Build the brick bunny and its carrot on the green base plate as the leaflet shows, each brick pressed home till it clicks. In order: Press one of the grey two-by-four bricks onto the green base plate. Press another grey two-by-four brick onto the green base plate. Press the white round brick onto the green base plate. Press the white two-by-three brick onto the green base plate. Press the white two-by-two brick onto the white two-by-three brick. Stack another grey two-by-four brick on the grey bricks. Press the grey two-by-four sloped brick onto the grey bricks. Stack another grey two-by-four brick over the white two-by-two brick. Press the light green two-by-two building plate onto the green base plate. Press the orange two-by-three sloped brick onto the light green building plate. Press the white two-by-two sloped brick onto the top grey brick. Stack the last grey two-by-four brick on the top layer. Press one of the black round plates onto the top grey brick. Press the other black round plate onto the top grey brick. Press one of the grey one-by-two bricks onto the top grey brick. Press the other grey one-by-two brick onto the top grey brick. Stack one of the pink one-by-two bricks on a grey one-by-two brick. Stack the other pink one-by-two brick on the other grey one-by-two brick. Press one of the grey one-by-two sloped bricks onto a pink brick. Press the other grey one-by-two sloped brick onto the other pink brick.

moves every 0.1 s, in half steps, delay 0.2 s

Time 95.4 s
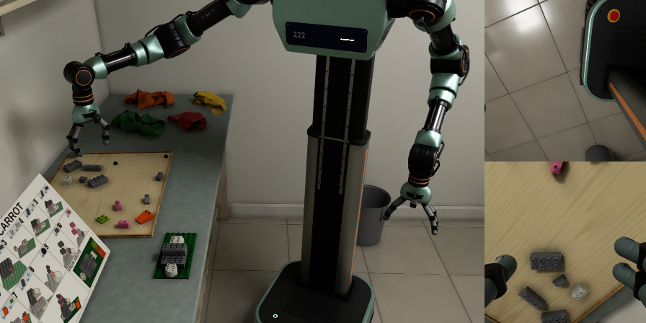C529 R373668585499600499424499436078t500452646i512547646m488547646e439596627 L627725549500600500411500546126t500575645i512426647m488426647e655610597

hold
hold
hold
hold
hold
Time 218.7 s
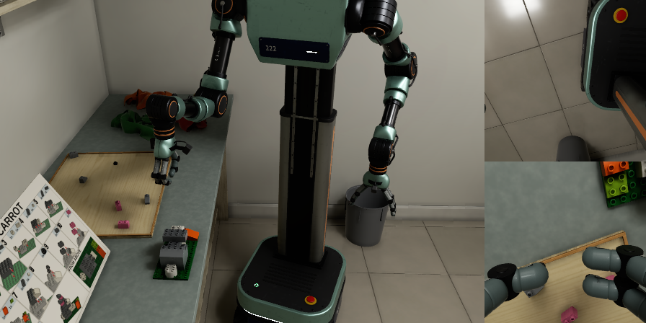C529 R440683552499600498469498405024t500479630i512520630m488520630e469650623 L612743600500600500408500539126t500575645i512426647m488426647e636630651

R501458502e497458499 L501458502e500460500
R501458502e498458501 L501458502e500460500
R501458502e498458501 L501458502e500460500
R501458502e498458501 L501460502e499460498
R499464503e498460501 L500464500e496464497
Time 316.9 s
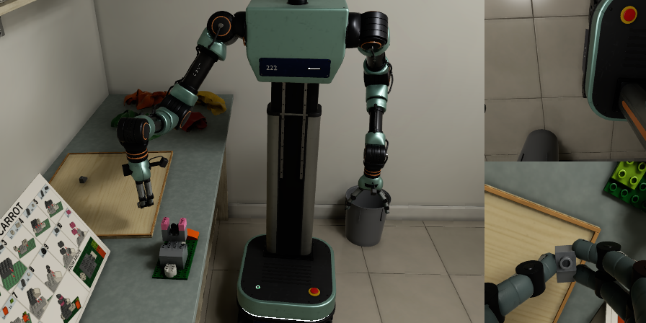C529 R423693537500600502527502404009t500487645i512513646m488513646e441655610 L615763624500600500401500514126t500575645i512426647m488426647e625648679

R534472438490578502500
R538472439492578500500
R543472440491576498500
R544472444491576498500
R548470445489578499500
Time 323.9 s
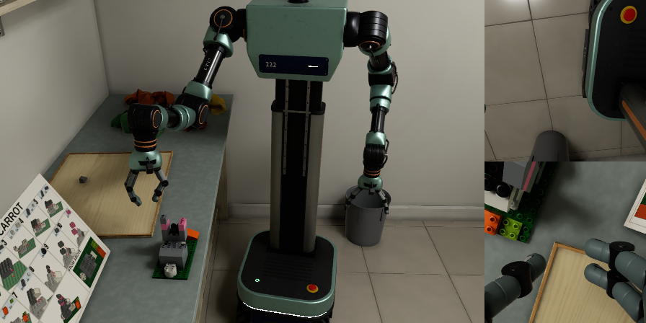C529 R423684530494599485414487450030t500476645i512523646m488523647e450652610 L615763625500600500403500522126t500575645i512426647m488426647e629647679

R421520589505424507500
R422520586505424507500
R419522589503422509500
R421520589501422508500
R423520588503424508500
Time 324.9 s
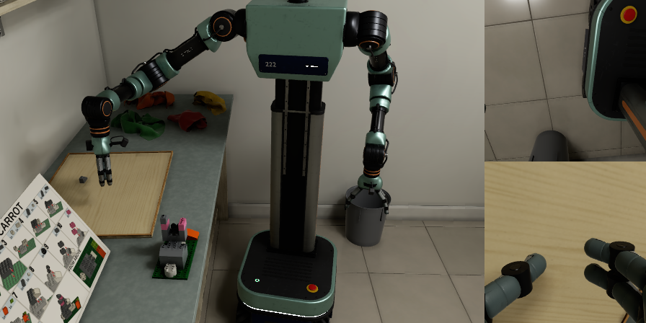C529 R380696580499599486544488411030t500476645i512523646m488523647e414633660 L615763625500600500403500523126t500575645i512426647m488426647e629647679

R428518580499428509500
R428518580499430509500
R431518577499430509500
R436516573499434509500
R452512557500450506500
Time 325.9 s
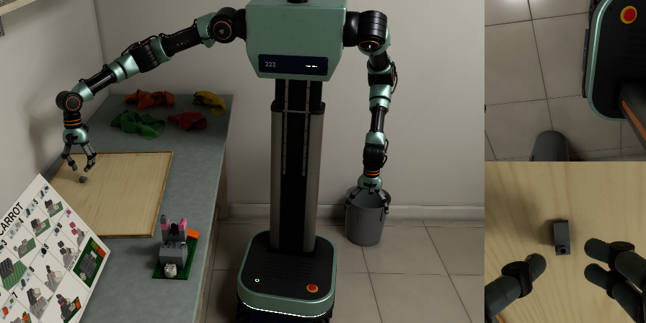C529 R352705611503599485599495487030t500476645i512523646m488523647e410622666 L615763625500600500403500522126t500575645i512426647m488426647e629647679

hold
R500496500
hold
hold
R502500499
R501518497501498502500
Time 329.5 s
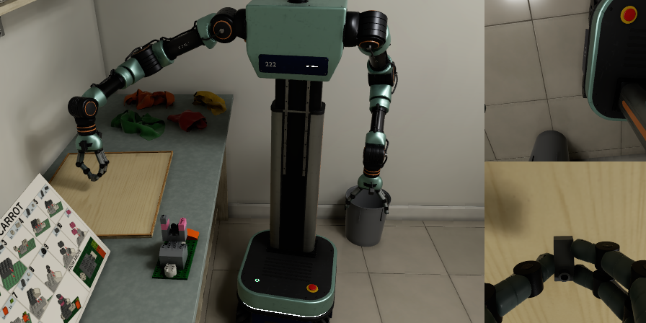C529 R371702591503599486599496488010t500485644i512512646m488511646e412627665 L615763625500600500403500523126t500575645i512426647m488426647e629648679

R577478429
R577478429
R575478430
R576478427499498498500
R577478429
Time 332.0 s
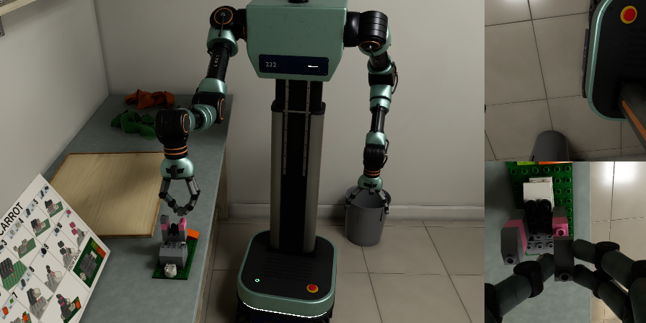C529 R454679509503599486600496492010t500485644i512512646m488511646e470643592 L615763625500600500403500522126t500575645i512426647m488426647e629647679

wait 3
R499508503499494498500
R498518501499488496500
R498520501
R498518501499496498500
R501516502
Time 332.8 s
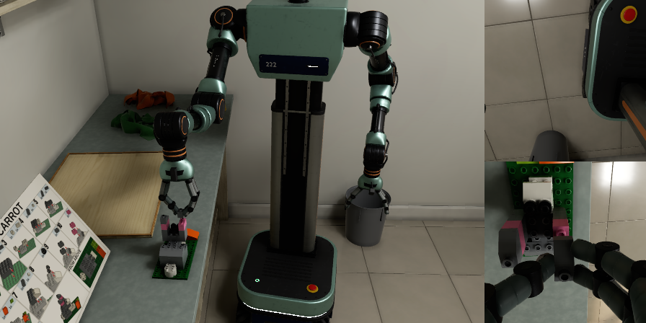C529 R454682509505599485600494497010t500485644i512512646m488511646e469643593 L615763625500600500403500523126t500575645i512426647m488426647e629647679

R501514502
hold
hold
R499500503
hold
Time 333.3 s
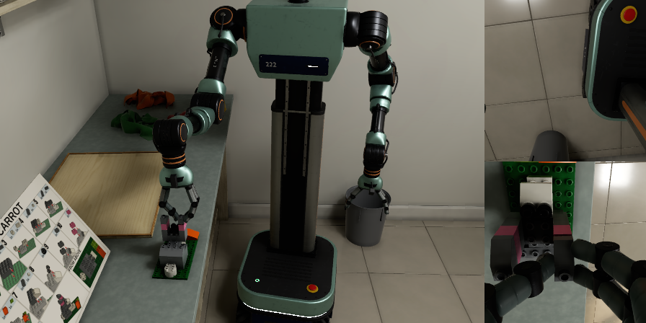C529 R454686509506599485600494498010t500485644i512512646m488511646e469644593 L615763625500600500403500523126t500575645i512426647m488426647e629647679

hold
R499498503499498498500i500481491
R499496503499498496500
R500498500
R500500500499500498500
R501504502
R501508502
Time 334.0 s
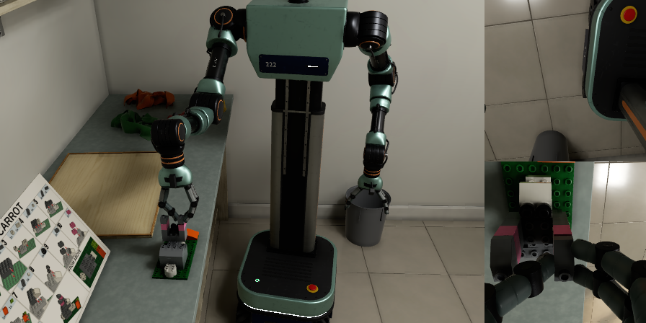C529 R454686509508599485600492499010t500485644i512512646m488511646e468644593 L615763625500600500403500522126t500575645i512426647m488426647e629647679

R501512502
R501512504
hold
hold
R499506503
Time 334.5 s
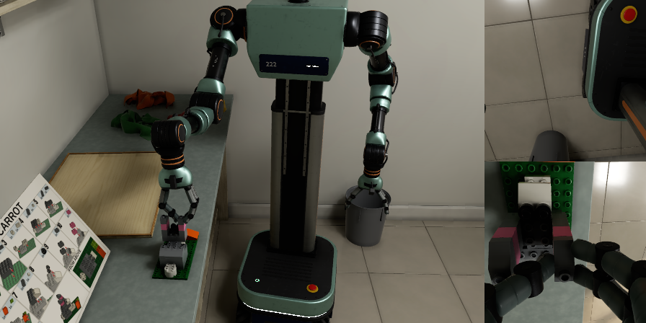C529 R454687509508598484600492499009t500485644i512512646m488511646e468644593 L615763625500600500403500523126t500575645i512426647m488426647e629647679

R501504502
R501502502
hold
R501500502
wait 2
Rt500512495i500490496m500489496
Rt500499500i500499500m500499500
Rt500498500i500501500m500501500
Rt500498500i500503500m500503500
Rt500497500i500504500m500504500
Rt500497500
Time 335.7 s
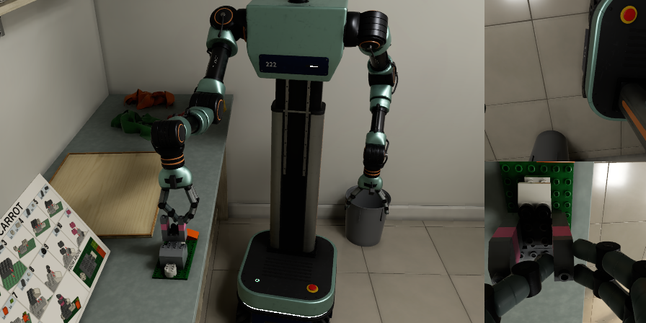C529 R454687509508599485600492499013t500483645i512514646m488512647e468644593 L615763625500600500403500522126t500575645i512426647m488426647e629647679

hold
Rt500499500i500503500m500505500
hold
hold
R499490503t500499501
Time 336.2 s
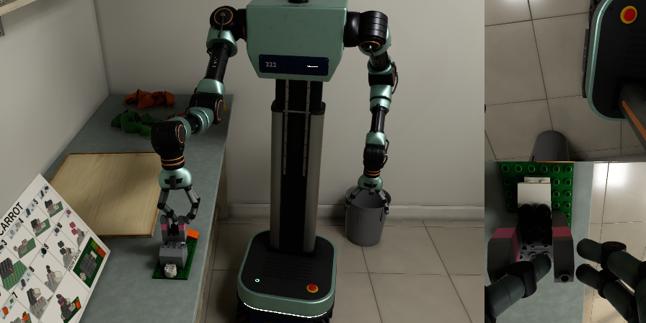C529 R454687509508599485600492499021t500480645i512518646m488518647e468644593 L615763625500600500403500523126t500575645i512426647m488426647e629647679

R499472503
R501462502
R501462502
R500472500
hold
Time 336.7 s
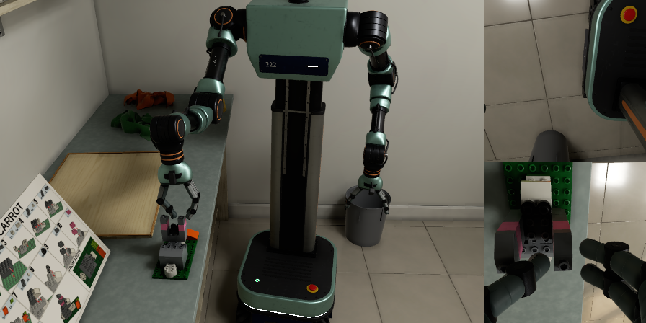C529 R454682509508599485600492499024t500479646i512519646m488520647e468643593 L615763625500600500403500523126t500575645i512426647m488426647e629647679

R499496503
hold
hold
R501476502t500492500i500509500m500508500
R503452501t500484500i500517500m500516500
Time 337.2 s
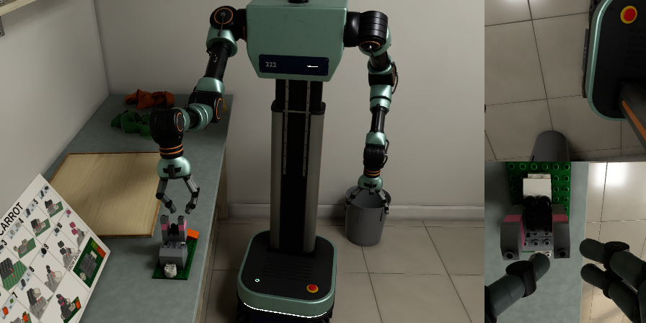C529 R454679509508599485600492499024t500479646i512519646m488520647e467642592 L615763625500600500403500523126t500575645i512426647m488426647e629647679

R509438501t500480500i500520500m500520500
R518436498
R534450495
R550462491
R562472489
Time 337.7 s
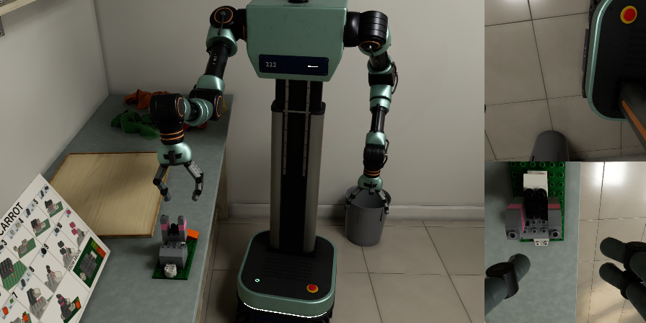C529 R457666508508598485600492499063t500459646i512539646m488539647e469637588 L615763625500600500403500522126t500575645i512426647m488426647e629647679

R562476489
R562478489
R562476489
R552480491
R542484494
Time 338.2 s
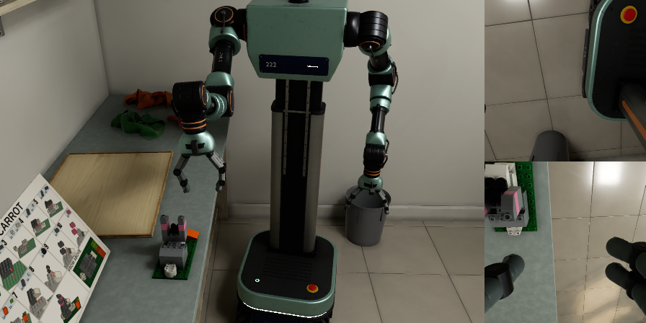C529 R473659504508599485600492499066t500458646i512540646m488541647e480633584 L615763625500600500403500523126t500575645i512426647m488426647e629647679

R523490498
R506494500
hold
hold
hold
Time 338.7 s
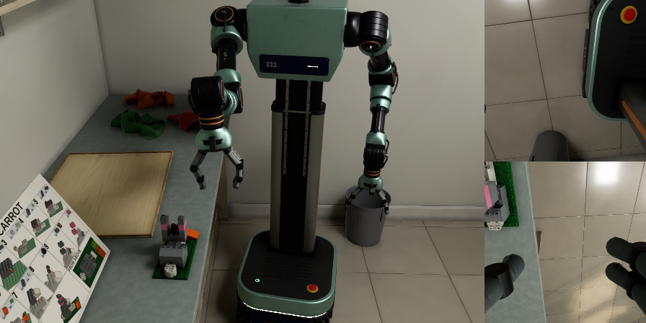C529 R481656502508599485600492499066t500458646i512541646m488541647e484631583 L615763625500600500403500522126t500575645i512426647m488426647e629647679

hold
hold
hold
hold
hold
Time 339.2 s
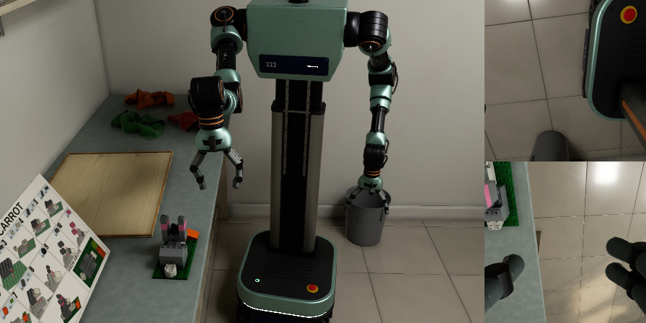C529 R481656502508599485600492499066t500458646i512541646m488541647e484631583 L615763625500600500403500522126t500575645i512426647m488426647e629647679

hold
hold
hold
hold
hold
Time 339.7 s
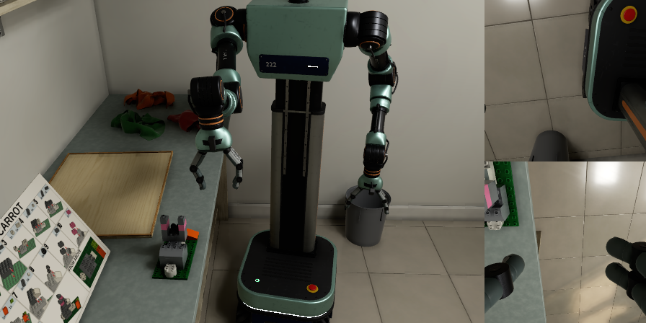C529 R481656502508599485600492499066t500458646i512541646m488541647e484631583 L615763625500600500403500522126t500575645i512426647m488426647e629647679

done
